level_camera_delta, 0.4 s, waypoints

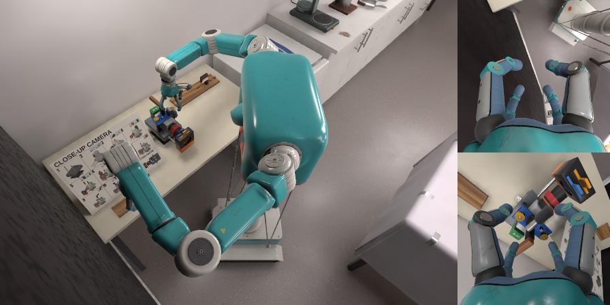R -227 1000 952, -1 100 2, -69 0 -72, 85, tips 0 -50 124, 49 0 124, 0 49 124, -49 0 123. L -234 804 372, 0 100 0, 28 0 96, 53, tips 0 33 123, 33 0 123, 0 -33 123, -33 0 123. Base. Camera 2064, 4 83 56, 100 -4 0

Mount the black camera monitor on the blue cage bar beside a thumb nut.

R549515650500469499502t500499500i501500500m500501500r499500500 L500500501500500500499t500500500i500500500m500500500r500500500 B500500500
